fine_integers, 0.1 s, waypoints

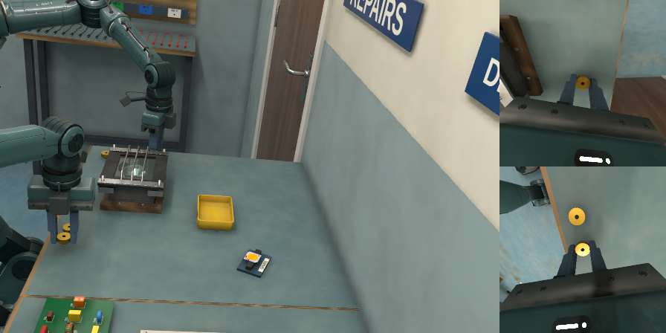R 331 -294 29, -1 0 -100, 100 -2 -1, 24. L 514 86 30, -1 -1 -100, 37 93 -2, 24. Base. Camera 456 -1119 623, 23 86 -45, 97 -19 13
33083,-29404,2923,-22344,-21943,98,2425,51378,8552,3006,-5972,-30787,233,2433,0,0,0

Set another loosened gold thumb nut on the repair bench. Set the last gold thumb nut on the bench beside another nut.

32772,-29955,1723,-23335,-20999,120,1445,51258,8982,1606,-7187,-30578,237,1454,34,50,7
